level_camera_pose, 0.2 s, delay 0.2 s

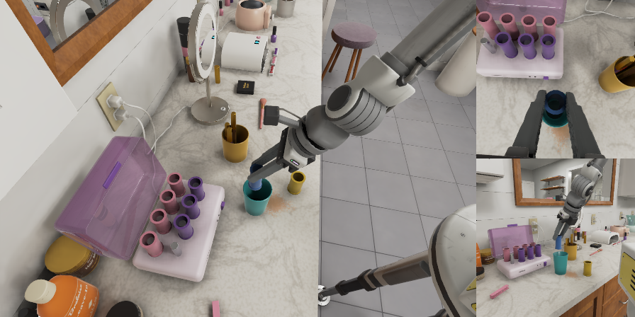R 42 446 312, -53 84 14, 25 0 97, 27. Camera 1484, 1 79 61, 100 -1 0
R510611328447584514525500597027

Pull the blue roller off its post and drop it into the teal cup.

R512614329447584515527500596000
